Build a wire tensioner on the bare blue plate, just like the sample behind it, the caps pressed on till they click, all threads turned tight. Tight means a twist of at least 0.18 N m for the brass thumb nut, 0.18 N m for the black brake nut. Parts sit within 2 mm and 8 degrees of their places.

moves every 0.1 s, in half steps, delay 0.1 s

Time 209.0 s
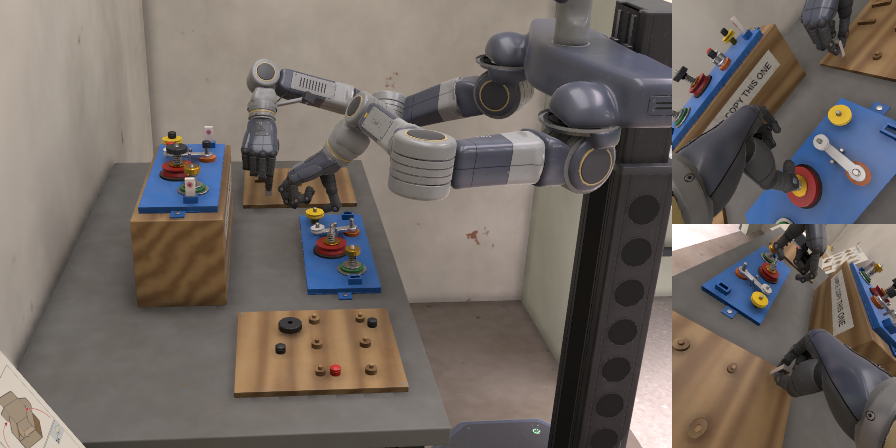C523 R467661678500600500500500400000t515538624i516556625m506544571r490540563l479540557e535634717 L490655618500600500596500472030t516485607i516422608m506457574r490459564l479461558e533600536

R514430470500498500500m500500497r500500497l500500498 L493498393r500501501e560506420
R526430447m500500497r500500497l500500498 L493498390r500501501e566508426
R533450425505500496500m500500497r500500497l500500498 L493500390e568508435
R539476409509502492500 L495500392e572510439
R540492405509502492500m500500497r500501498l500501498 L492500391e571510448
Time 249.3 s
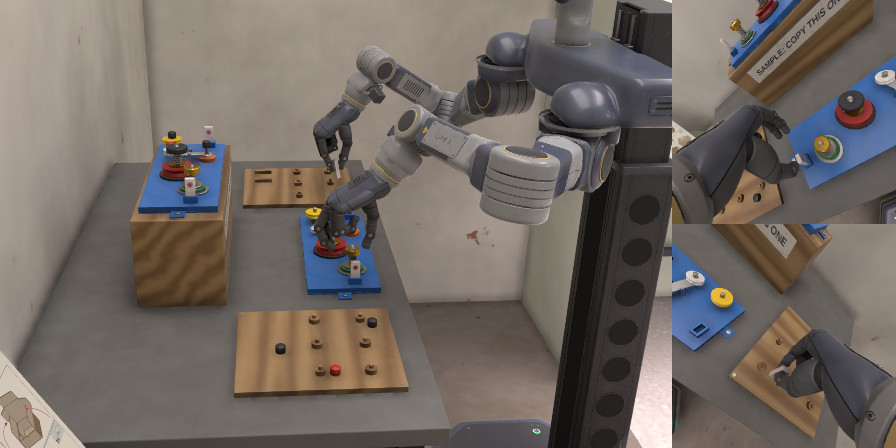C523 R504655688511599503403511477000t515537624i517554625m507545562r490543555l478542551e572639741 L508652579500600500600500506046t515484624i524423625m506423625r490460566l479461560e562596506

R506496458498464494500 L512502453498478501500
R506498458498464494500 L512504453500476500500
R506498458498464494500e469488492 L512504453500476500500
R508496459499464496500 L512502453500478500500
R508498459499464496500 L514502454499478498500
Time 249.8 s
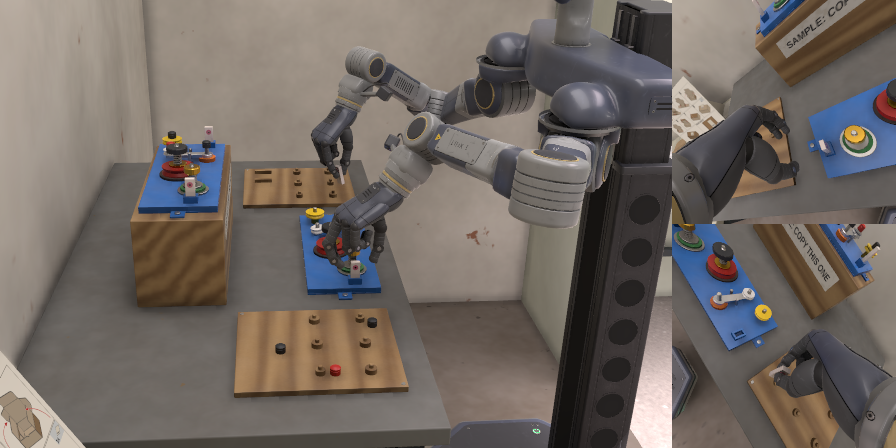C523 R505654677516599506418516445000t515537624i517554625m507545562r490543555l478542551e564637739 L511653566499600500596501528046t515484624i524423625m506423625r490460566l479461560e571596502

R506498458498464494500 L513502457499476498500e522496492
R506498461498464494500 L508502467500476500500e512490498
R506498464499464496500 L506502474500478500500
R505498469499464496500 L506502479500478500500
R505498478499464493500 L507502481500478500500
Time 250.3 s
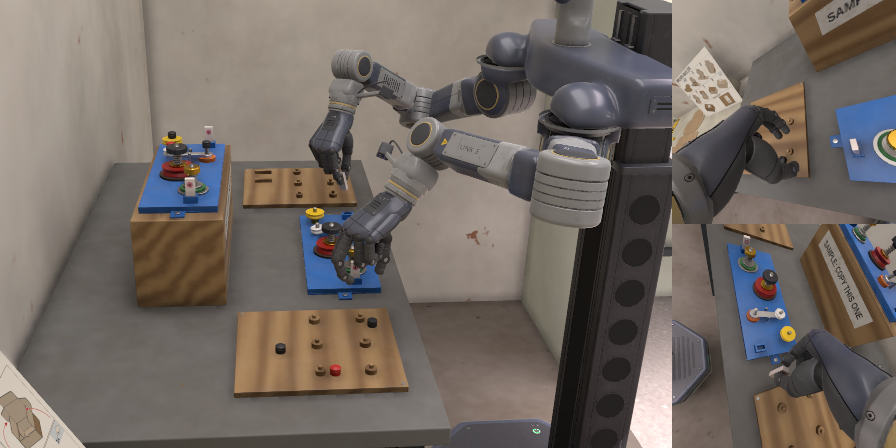C523 R507654667517598510440519422000t515537624i517554625m507545562r490543555l478542551e554635735 L513654556500600500589500546046t515484624i524423625m506423625r490460566l479461560e576595500

R504498480499464493500 L506502482500480500500
R504498480499464496500 L506502479500484500500
R503498482499466496500t503515495e473488484 L508504472500490500500
R504500480499468496500 L511508464
R507504465499478496500 L510516465
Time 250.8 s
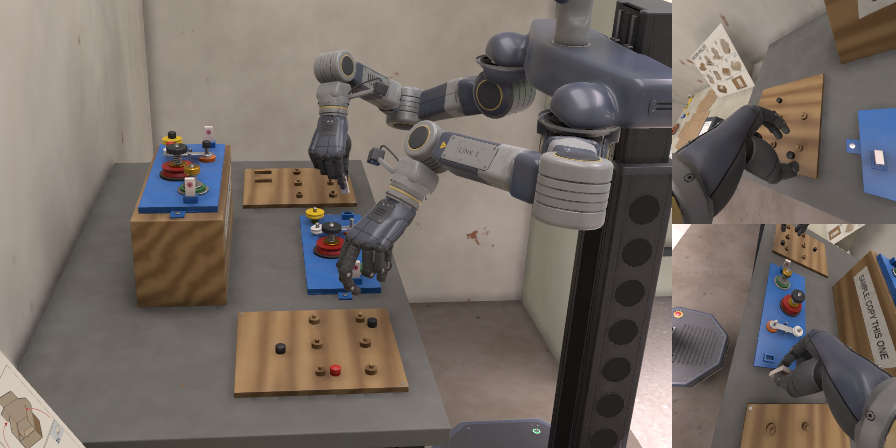C523 R507654661518597516472520406000t515537624i517554625m507545562r490543555l478542551e546633730 L514655551500600500579500561046t515484624i524423625m506423625r490460566l479461560e578595500

R508510451 L508524472
R508522459500498500500 L505524485e513506497
R505528478 L503518495
R503518495 L501508502
R503506500
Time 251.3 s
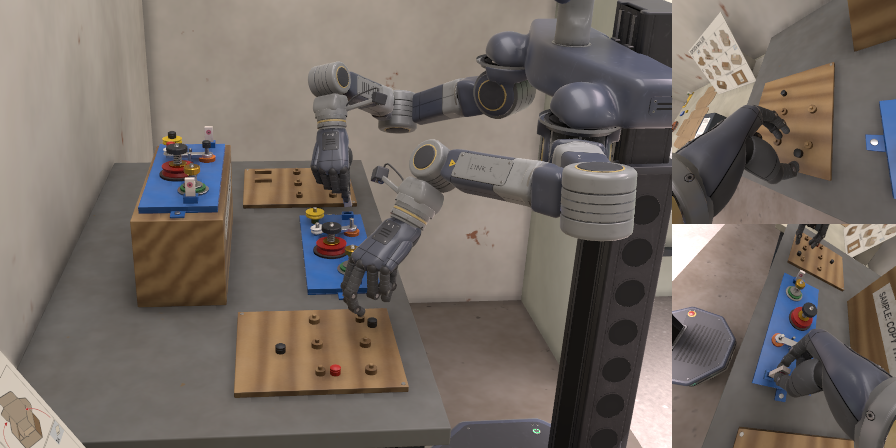C523 R509658651518597518485521403000t515537624i516554625m507545562r490543555l478542551e541635724 L516660543500600500578500562046t515484624i524423625m506423625r490460566l479461560e585598497

R501502502
hold
hold
hold
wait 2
R503498503
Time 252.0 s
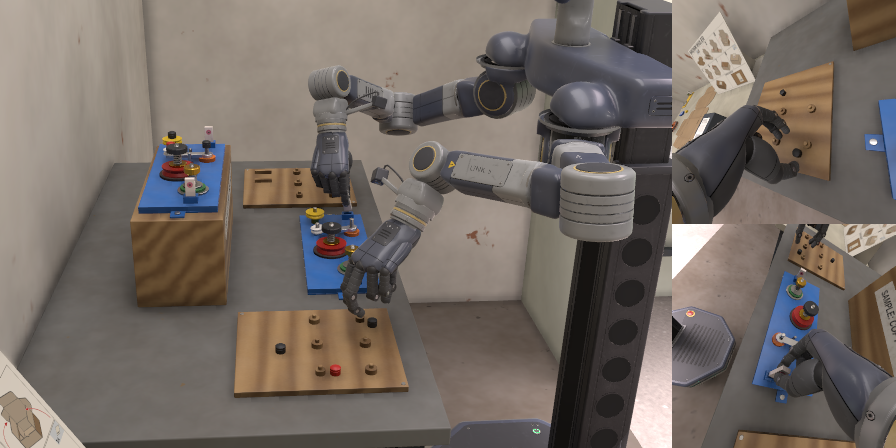C523 R509659651518597518485521403000t515537624i516554625m507545562r490543555l478542551e542635724 L516661543500600500578500562046t515484624i524423625m506423625r490460566l479461560e584598498

hold
L501498502
hold
hold
R503500500502490499500 L503500500t500496500i500504500m500504500
R503502497506482498500 L504504499t500492500i500508500m500507500
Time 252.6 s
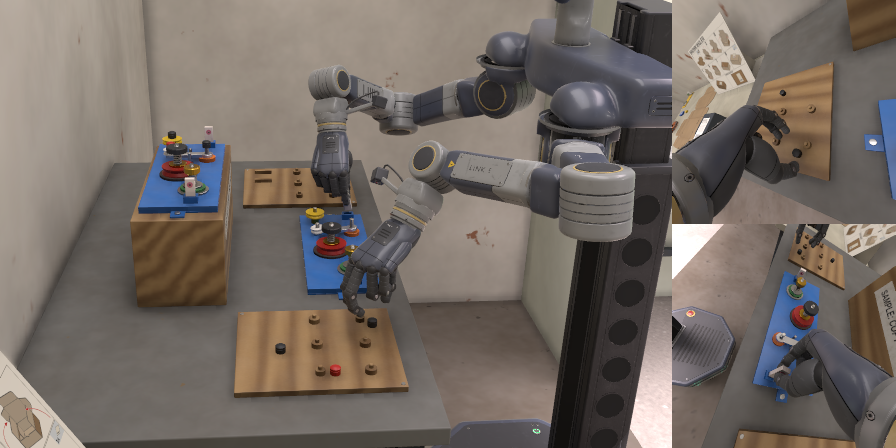C523 R509659651518597518486521403000t515537624i516554625m507545562r490543555l478542551e542635724 L516661544500600500578500562046t515484624i524423625m506423625r490460566l479461560e584598498

R503502497506478498500 L506506500t500495500i499502500m500502500r500500499
R503502497506478498500e482486489 L504504502t500498500i500502500m500502500r499500500
R502504499 L504504502499498498500t500497500i500505500m500504500
R503506500 L504506502t500496500i500505500
R501506502500500500500 L503506500t500496500i500504500m500504500
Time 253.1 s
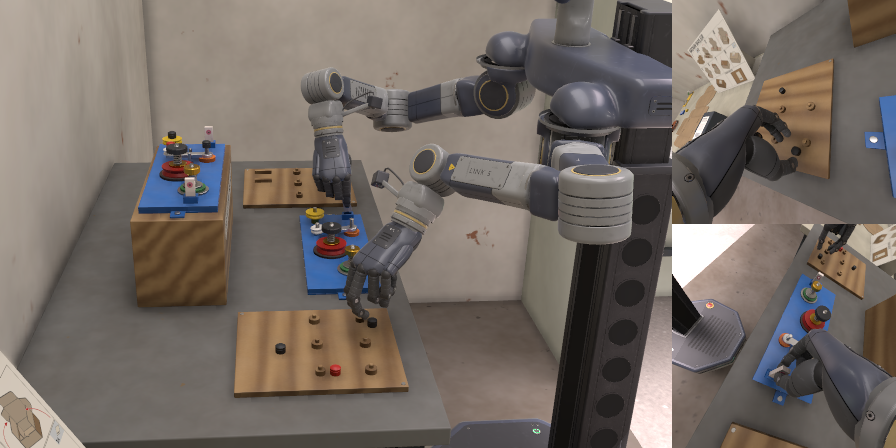C523 R509660651517595525502525403000t515537624i516554625m507545562r490543555l478542551e538633722 L517662544500600500578500563031t515477624i524431625m506430625r490460566l479461560e584599498

R501506502 L503506500t500496500r501500500
R500504500 L503514500t500490498i499505499m500504499r501500497l500500498
R497500500 L501520502t500498500i500501500m500501500r501500500l501500500
R499500498500498503500 L501520502t499502500i500499500m500499500r500500501l500500501
R503500497497498505500 L503516500m500498501
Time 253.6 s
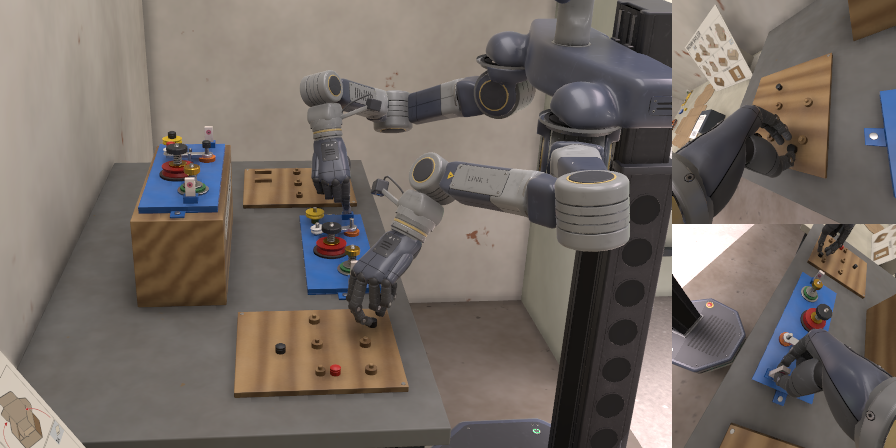C523 R508661651516595525502525403000t515537624i516554625m507545562r490543555l478542551e538633721 L517666544501600500578500563020t515470624i523435625m506435625r491460565l479461559e583601497

R505500503488496510500 L503510500
R508502509478494514500
R510504512472502516500
R509504513472510516500
R508506512470504515500e564548519
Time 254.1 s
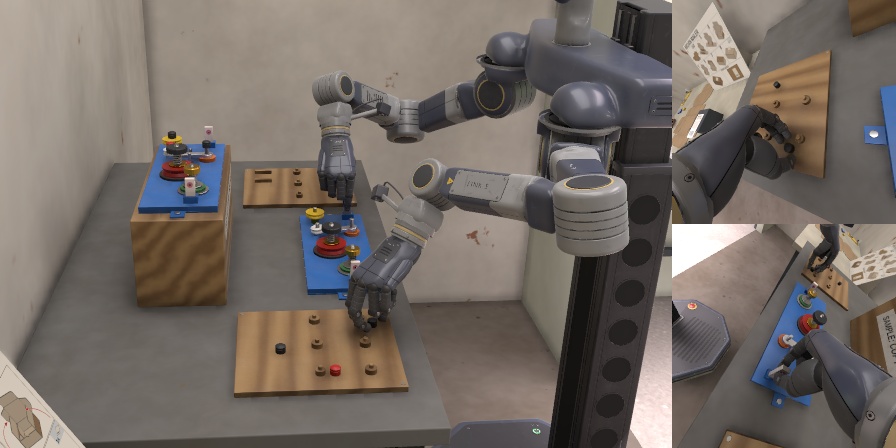C523 R509662652505600508500508400000t516537624i517554625m507545562r490543555l478542551e546640726 L517668544500600500578500563025t515473624i524433625m506433625r490460566l478461560e583603497

R508506512473494512500
R505506509484496506500
R503506503
R503504500500502500500
hold
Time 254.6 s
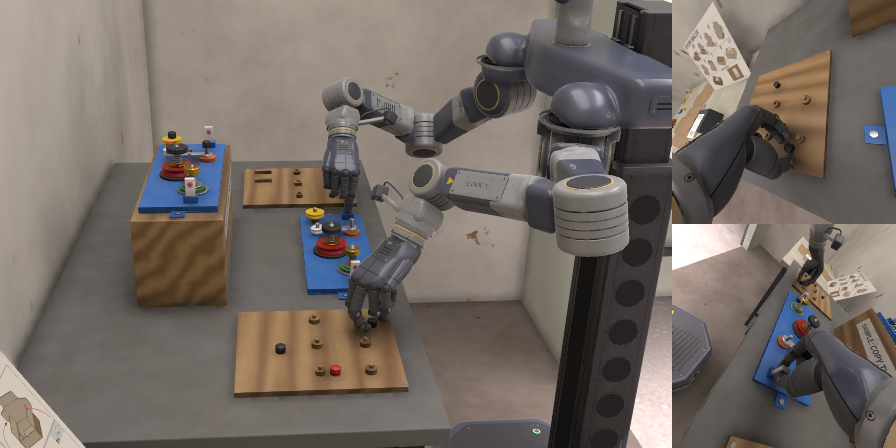C523 R510664653498600493501493400000t515537624i516554625m507545562r490543555l478542551e558650728 L517668544501600500578500563025t515473624i524433625m506433625r490460566l478461560e583603497

hold
R501498502t501508498i501492498 Lt500496500i500504500m500505500
Rt501500500i500499500
Rt500498500i500501500 Lt500496500i500504500m500505499
Rt500497500i500502499 Lt500497500i500504500m500505499
Rt500497499i500503499 Lt500497500i500504500m500505500
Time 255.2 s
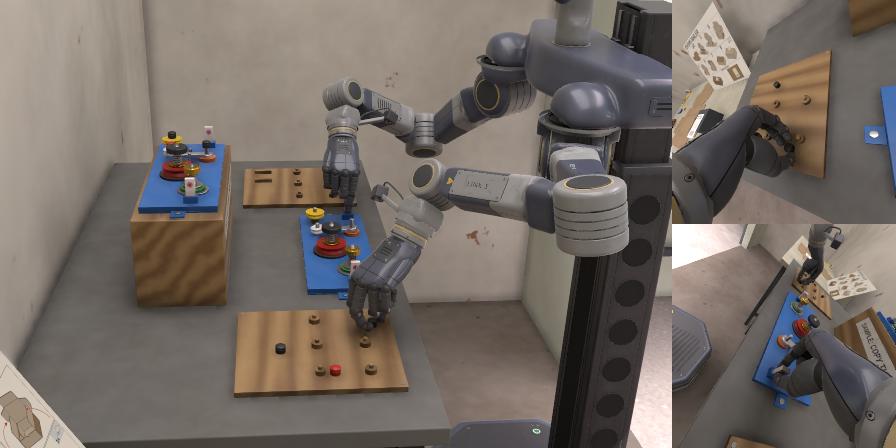C523 R510664653498600493500493400000t515536624i516556626m507545562r490543555l478542551e558650728 L517668543501600500578500563018t515470624i524437625m506437625r490460566l478461560e583603497

R503496500t500492500i499510500m500500502r500499502l500499501 Lt500497500i500504500
R503488500t500485500i499517500m500499507r500498506l501498505 Lt500496500i500505500m500504500
R501478502t500478501i499522500m500499505r500499504l500499504 L503496500t500501500i500499500m500505500
R499466511i500518500m499499507r500497504l501498503 L503486500t500498499i500501499m500501499
R495458522t500490500m499500505r500498504l501499504 L501474502t501492498i499503499m500502499r500500498l501500498e498480504
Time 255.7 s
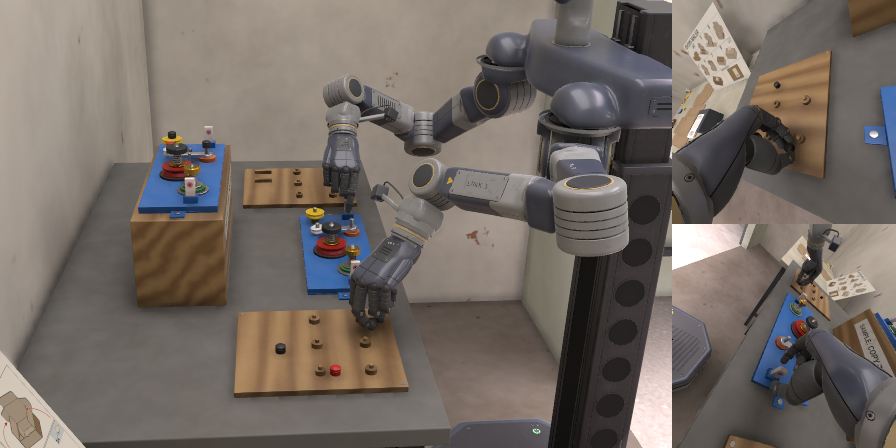C523 R510662653498600493500493400025t515519624i515574625m507544568r490541560l478540554e557648728 L517668544501600500578500563010t515468625i524441626m506443626r490460566l478461560e583603497

R490458535500506500500i500504500m500500505 L499456508t501489497i499505499m500502498r500500497e494468505
R488464542500512500500l500501503 L501442520r500500497l501500497
R491476536502522499500r500500502l500500502 L500440547i499506498m500504498r500500497
R497486524500530497500 L497450571500506500500r500500497l501500497
R496488520502532499500r500501501e520494514 L496470566500518500500t501490497i499507498m500505498r500500497e445502518
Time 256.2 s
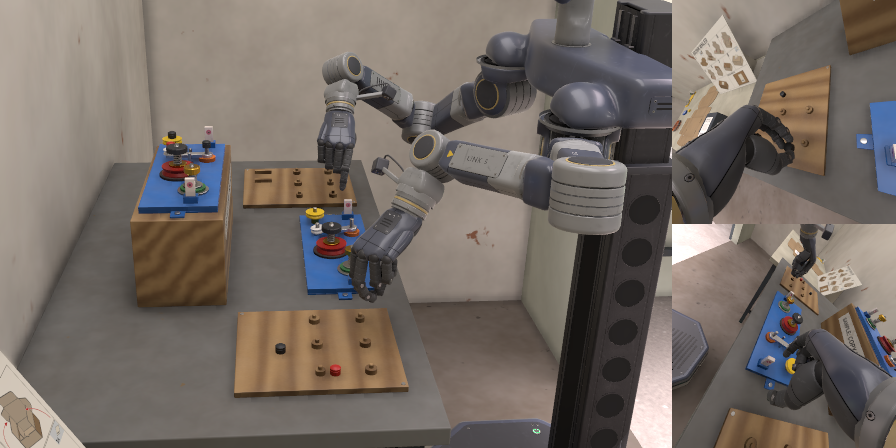C523 R507652662498600494491494401040t515509624i515584625m507544574r490539564l479539559e557643732 L517656549500600500578500563008t515465624i524441626m506443625r490460563l479461557e579596499

R494490518502532499500r500501501e517490514 L497488555500530500500t501489497r500500497l500500498e469510510
R497488521502532499500 L497498571500534500500t501488497r500500497l500500498e453504519
R496484527502532499500 L497498595500532500500t501488496i498507497l500500498e422498538
R490482535502532499500 L495496609500530500500r499499498l500499498e409494551
R488482539502532499500 L494496610500530500500e411494562
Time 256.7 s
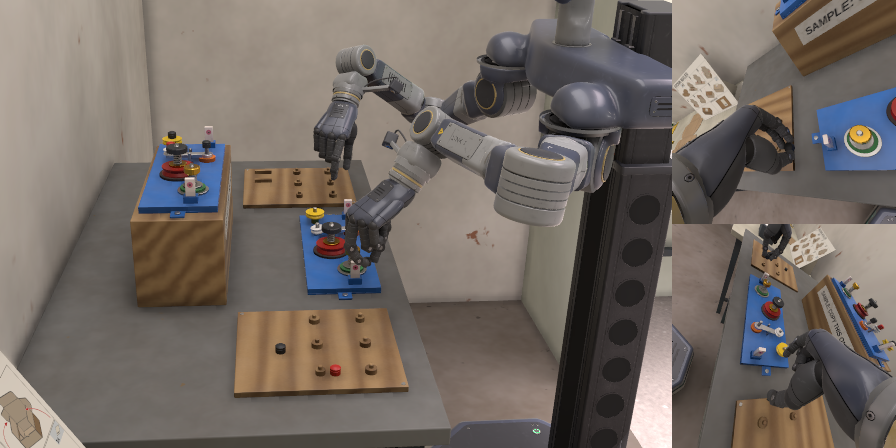C523 R506648668498600496461495408040t515509624i515584625m507544574r490540566l479539560e563642736 L515652569500600499591500541008t515465624i524442626m506444625r491460558l479460553e563595506

R490480540502532499500 L495498609501530502500e418502567
R491480539502532499500 L497498608503530500500r500499499l500499499e428500569
R492482533503532497500 L496496606502530499500e434498574
R493484529503532497500 L496496606500532500500e441500576
R494488526502532499500 L496496603501532502500r500498499e449518572
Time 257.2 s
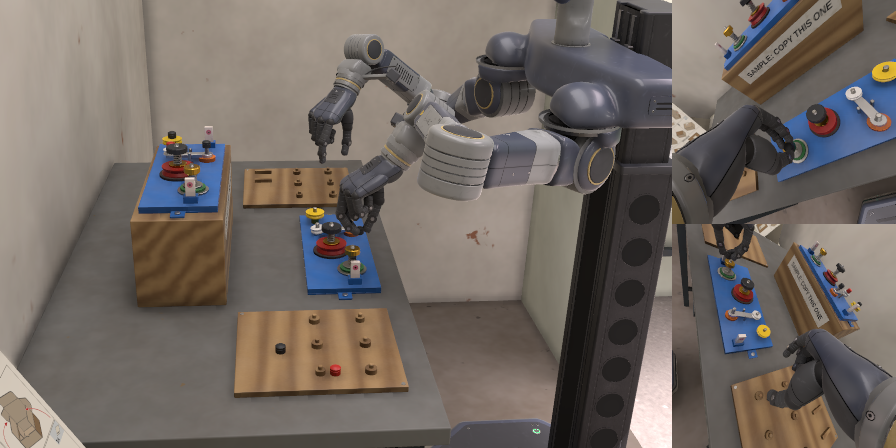C523 R502644678499600498434497425040t515509624i515584625m507544574r490540566l479539560e567638740 L513651600501600499599500513008t515465624i523441625m506444625r490459557l478459551e541594525

R495490522502532499500 L495498596503532500500
R497490518502532499500 L497498574503532500500
R496490520502530499500 L498500554501530502500
R492490528503520500500 L500504552501518502500
R491494536503510500500 L498512557e478504555
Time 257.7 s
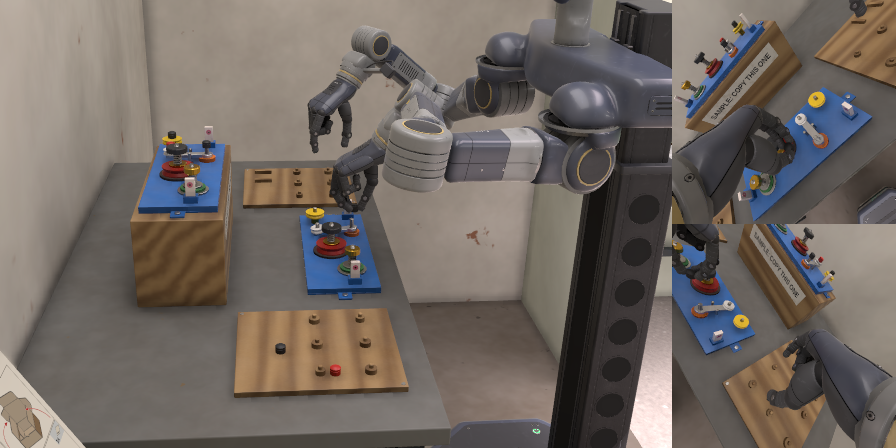C523 R500641685500600499415499448040t515509624i515584625m507544574r490540566l479539560e569635742 L512651624500600499599500483008t515465624i523441625m506444625r490457556l478459551e531598541

R493510529 L499522543
R498522513 L501528523
R501514502 L502520506
hold
hold
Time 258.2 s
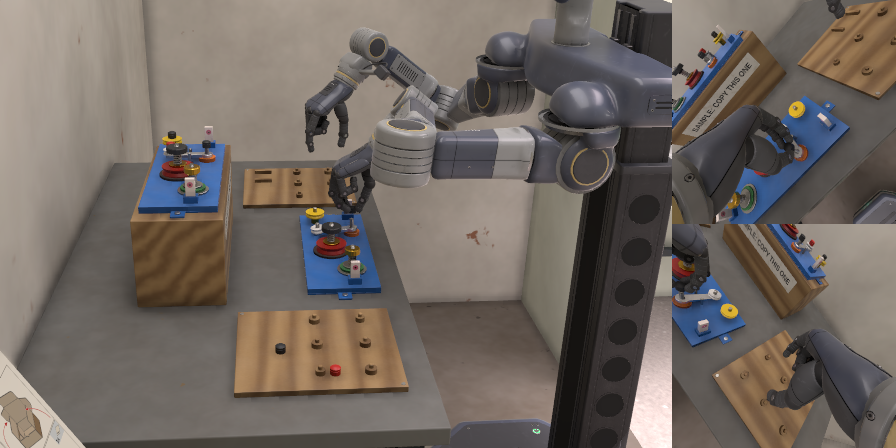C523 R498644692500600500412500452040t515509624i515584625m507544574r490540566l479539560e572637742 L511656633500600500598500481008t515465624i523441625m506444625r490457556l478459551e527601550

R502500499
L502500499
L502504499
L502510496
L502514496
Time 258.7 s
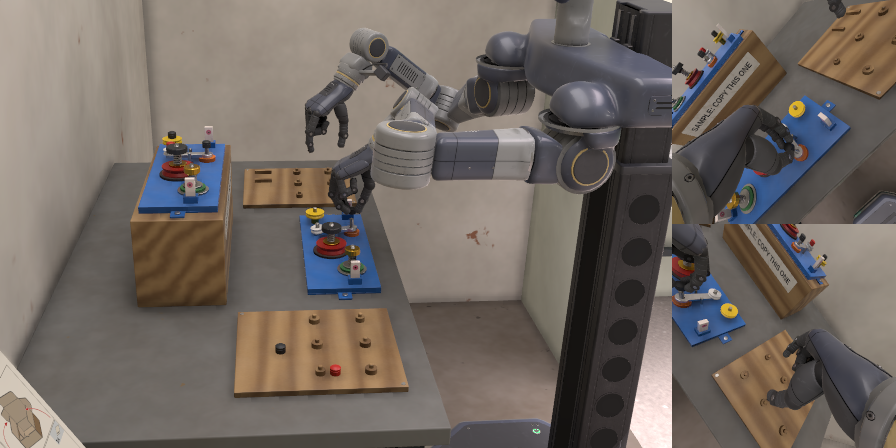C523 R498644692500600500412500452040t515509624i515584625m507544574r490540566l479539560e572637742 L511657633500600500598500481008t515465624i523441625m506444625r490457556l478459551e527601550

L502516496
L502514499
L502508499
L502504499500500500500
Lt501492498i500505499m500503499
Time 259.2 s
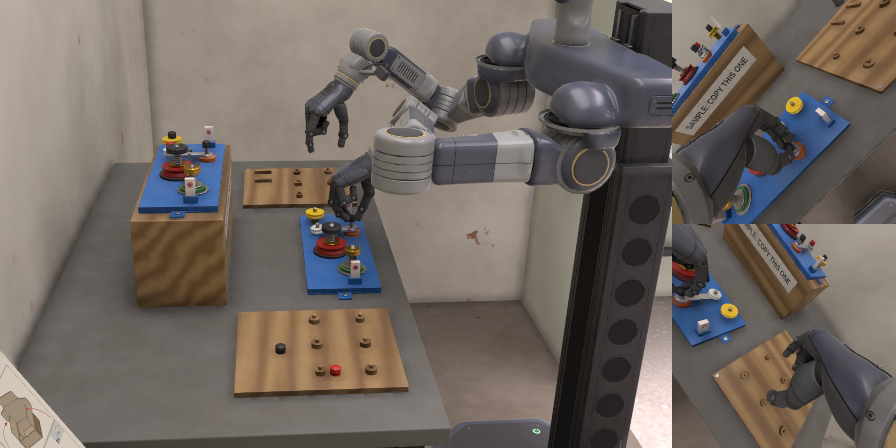C523 R498644691500600500412500452040t515509624i515584625m507544574r490540566l479539560e572637742 L511661633500600500598500481008t515465624i523442625m506444625r490457556l478459551e527603550

hold
hold
Lt501493498i499504499
Lt500497499i499501499m500501499
Lt500501500i500499500m500499500
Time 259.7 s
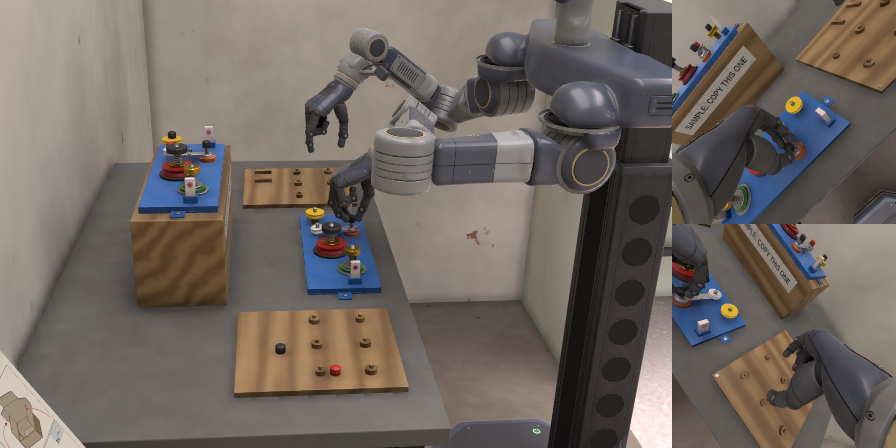C523 R498644691500600500412500452040t515509624i515584625m507544574r490540566l479539560e572637742 L511661633500600500598500481008t514466624i524442626m507443625r490457556l478459551e527603550

Lt500502500i500497500m500498500
Lt500503500i500496500m500496500
Lt500504500i500495500m500495500
Lt501507500i500492500m500490500r500502504l500501501
Lt501505500i500494500r500501504l500502505
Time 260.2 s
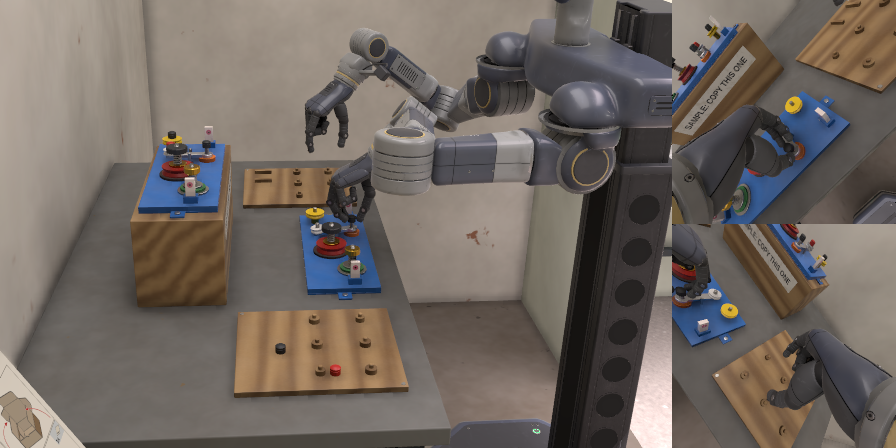C523 R498644692500600500412500452040t515509624i515584625m507544574r490540566l479539560e572637742 L511661633500600500598500481017t514470624i524438625m507439625r490457556l478459551e527603550

Lm500495500r500502507l500501504
hold
L502498499r500499503l501500502
L502492499r500500502
L502486499r500500502l500500502
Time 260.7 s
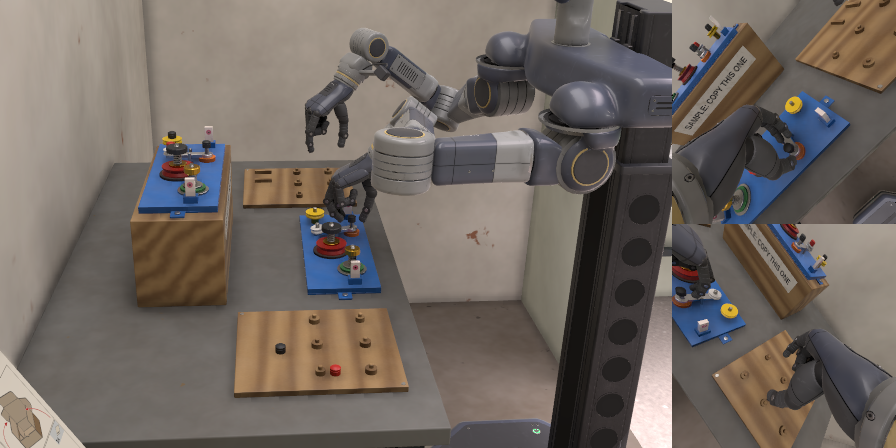C523 R498644691500600500412500452040t515509624i515584625m507544574r490540566l479539560e572637742 L511661633500600500598500481028t515475624i524432625m507431625r490459564l478460556e527603550

L500484500l500500502
L494484500e501486502
L483488501
L474494504l500500501
L480500504
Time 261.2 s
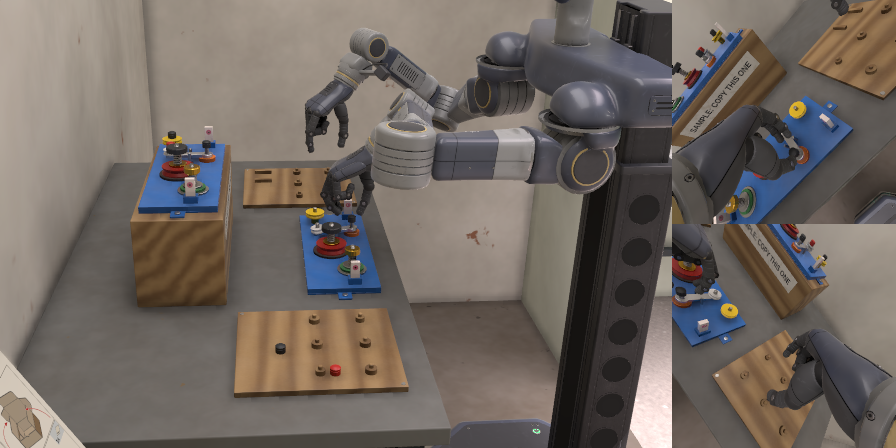C523 R498644691500600500412500452040t515509624i515584625m507544574r490540566l479539560e572637742 L509657633500600500598500481029t515475624i524432625m507431625r490459565l478460559e527601550

L487504503
L494508500
L500510497
L502512496
L500512497
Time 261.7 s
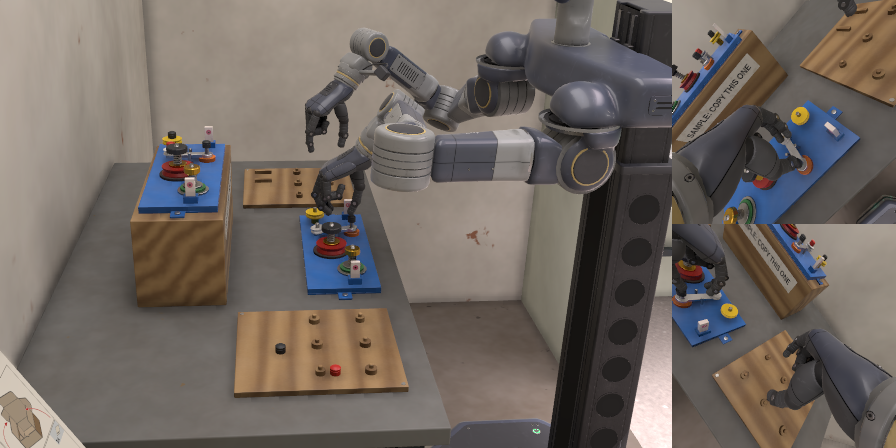C523 R498644692500600500412500452040t515509624i515584625m507544574r490540566l479539560e572637742 L505658634500600500598500481029t515475624i524432625m507431625r490459565l478460559e527602550

L500512497
hold
hold
L503512497t500499501
L503506497498500501500
L503502497
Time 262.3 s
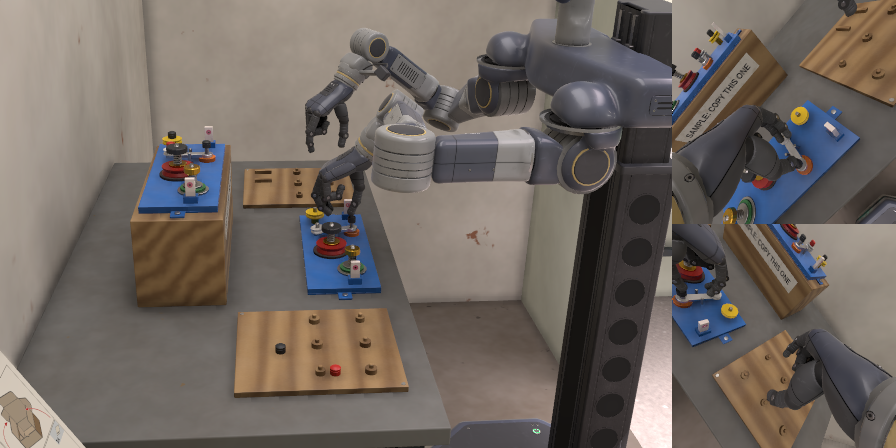C523 R499644691500600500412500452040t515509624i515584625m507544574r490540566l479539560e572637742 L505658634501600500598499481029t515475624i524432625m507431625r490459565l478460559e527603550

L505496496
L512492495
L528494492e502490496
L538498489
L528510492t500500499
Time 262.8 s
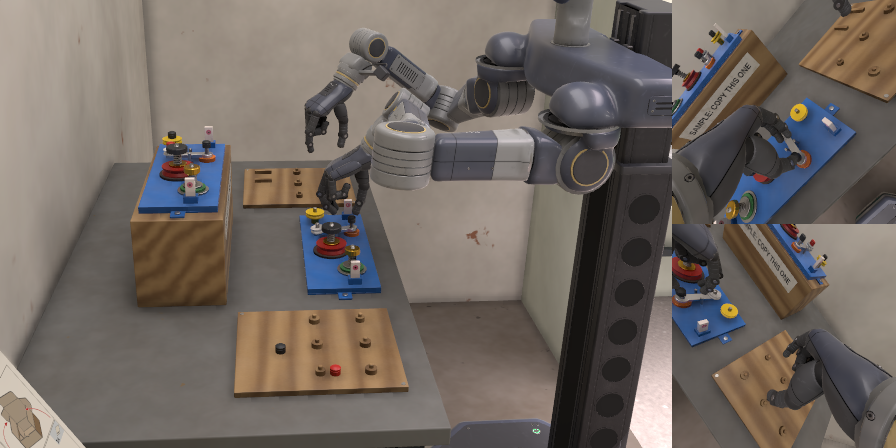C523 R498644691500600500412500452040t515509624i515584625m507544574r490540566l479539560e572637742 L509657633500600499598500481028t515474625i524432625m507431625r490459565l478460559e527601550

L513520497
L504518499
L502510499
hold
hold
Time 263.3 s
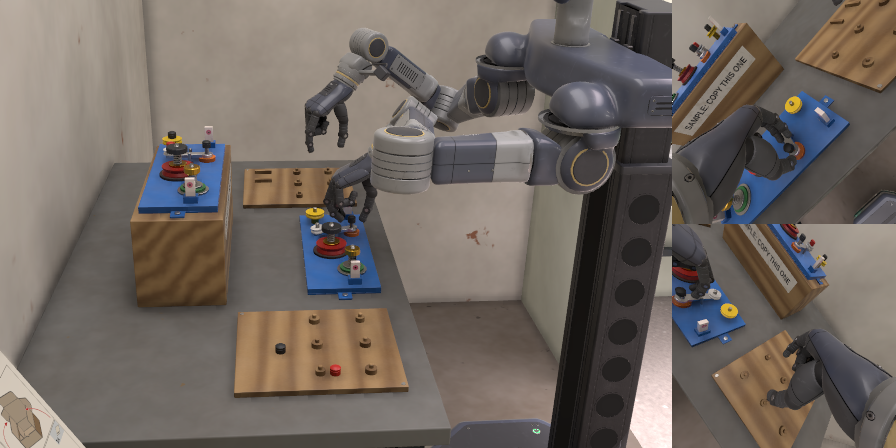C523 R498644692500600500412500452040t515509624i515584625m507544574r490540566l479539560e572637742 L511661633500600499598500481028t515474624i524432625m507431625r490459565l478460559e527603550

hold
hold
hold
L502500496
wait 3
Lt500496500i500505500m500505500
hold
Li500505500m500505500
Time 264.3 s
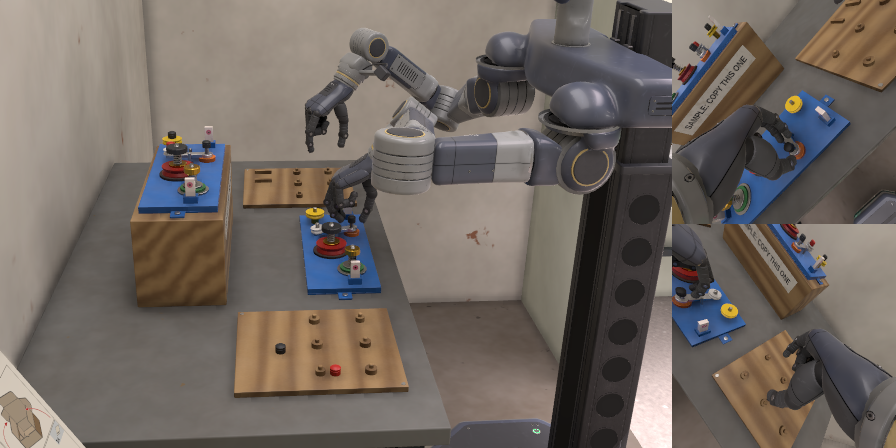C523 R498644691500600500412500452040t515509624i515584625m507544574r490540566l479539560e572637742 L511661633500600499598500481028t515474624i524432625m507432625r490459565l478460559e527603550

Lt500497500i500505500m500505500
Lt500497500i500505500m500505500
Lt500497500i500506500m500505500
Lt500497500i500506500m500505500
Lt500497500i499501499m500505500
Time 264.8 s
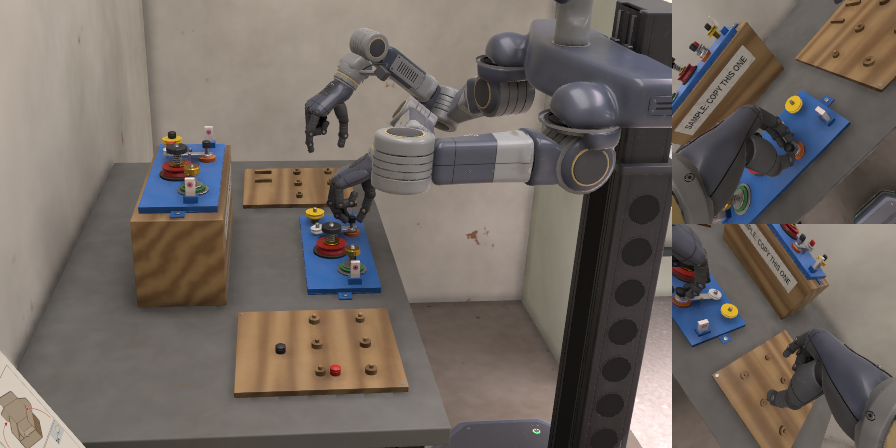C523 R498644691500600500412500452040t515509624i515584625m507544574r490540566l479539560e572637742 L511661633500600499598500481012t515468624i524441626m507441625r490459565l478460559e527603550

Lt500501500i499503499m500501500
Lt501493498i498506498m499503498l501500499
Lt501487496i498509498m499506497r500500497l501500497
Lt501486496i498509497m499507497
L503498497t501486495i498510496r500500497l500500497
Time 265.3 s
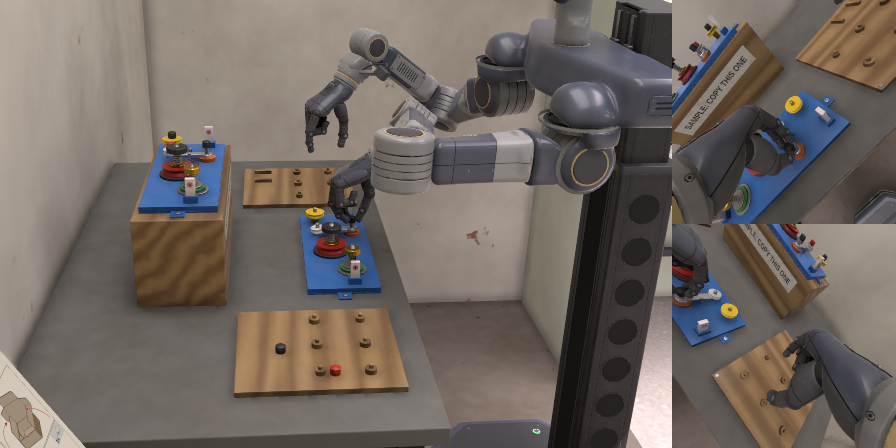C523 R498644692500600500412500452040t515509624i515584625m507544574r490540566l479539560e572637742 L511661633500600499598500481008t515466624i524442626m506444625r490459564l479460557e527603550

L502496499m500506497r500500497l500500498
L502494499t502485495l500499498
L502492499t502484494i498511496m500507496r500500497l501499498
Lt502483494l500499498
Lr500499497l500499498
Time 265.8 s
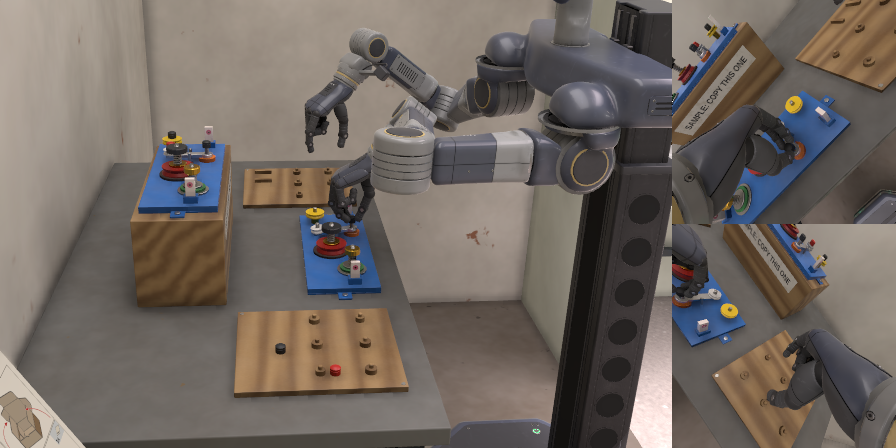C523 R498644691500600500412500452040t515509624i515584625m507544574r490540566l479539560e572637742 L511661633500600499598499481007t515466624i524443626m506445625r490459559l479459554e527603550

Ll500500498
hold
Li497512496r499499499l500499499
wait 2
L503492497t501491498i499506498m500503499
Lt500499500i501500500m500501500r501500500l500501500
L503492497t500501500i500499500m500499500
